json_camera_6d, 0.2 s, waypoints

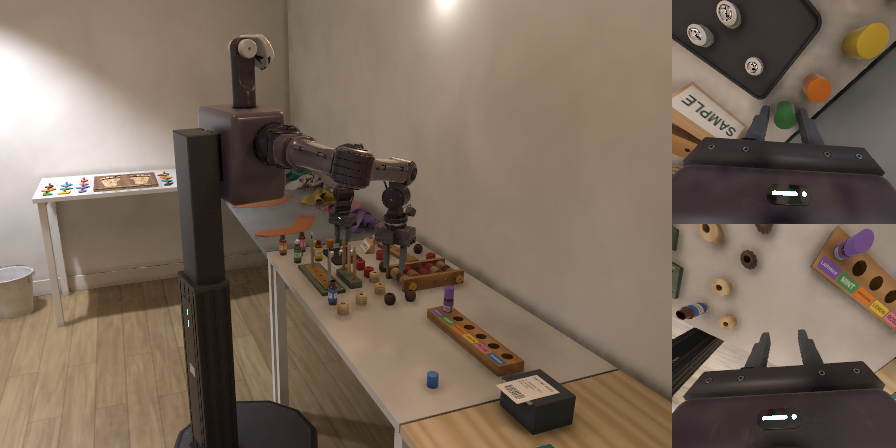R 171 121 1684, 0 95 30, 85 16 -51, 40. L 29 71 2404, 0 95 30, -83 -17 54, 41. Base. Camera 809, 0 -95 -30
{"right": {"position": [0.171, 0.121, 1.684], "rotation": [0.530, -0.255, 0.809, 0.848, 0.156, -0.507], "gripper": 0.040}, "left": {"position": [0.029, 0.071, 2.404], "rotation": [-0.564, 0.245, -0.789, -0.826, -0.167, 0.538], "gripper": 0.041}, "base": [0.000, 0.000, 0.000]}

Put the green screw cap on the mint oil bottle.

{"right": {"position": [0.171, 0.121, 1.684], "rotation": [0.530, -0.256, 0.808, 0.848, 0.155, -0.507], "gripper": 0.040}, "left": {"position": [0.029, 0.073, 2.405], "rotation": [-0.564, 0.248, -0.787, -0.826, -0.167, 0.539], "gripper": 0.003}, "base": [0.000, 0.000, 0.000]}
